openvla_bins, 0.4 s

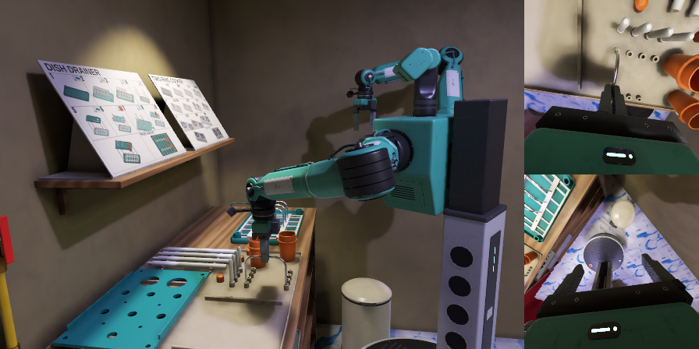R 447 -208 1620, 4 98 19, 75 -16 64, 110. L 8 241 1083, 4 98 19, 19 -19 96, 4. Base. Camera 546, -4 -98 -19

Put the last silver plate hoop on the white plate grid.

128 128 128 128 128 128 255 127 89 124 128 128 128 1 128 128 128
